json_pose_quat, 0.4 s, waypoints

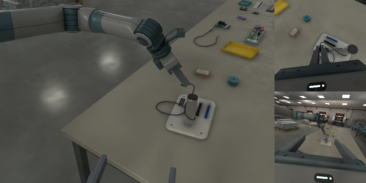R 573 -97 1035, 26 96 -7, 96 -26 -2, 128. L 779 371 909, 56 10 -82, 18 -98 0, 8. Camera 556 -410 1465, 5 80 -60, 100 -6 0
{"right": {"position": [0.573, -0.097, 1.035], "rotation": [0.419, -0.586, -0.438, -0.537], "gripper": 0.128}, "left": {"position": [0.779, 0.371, 0.909], "rotation": [0.026, -0.951, -0.088, -0.297], "gripper": 0.008}}

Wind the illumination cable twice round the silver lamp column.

{"right": {"rotation": [0.420, -0.586, -0.438, -0.537]}, "left": {"position": [0.893, 0.322, 0.910], "rotation": [0.017, -0.940, -0.046, -0.338], "gripper": 0.000}}
